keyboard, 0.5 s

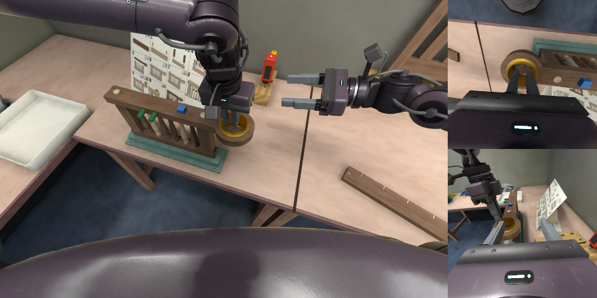R 163 326 367, -92 24 32, 32 0 95, 76. L 18 382 317, 12 99 8, -94 9 33, 15. Base. Camera 684, 0 86 52, 100 0 0

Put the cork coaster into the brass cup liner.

L> d3 f2 s4 i2 q1 j4
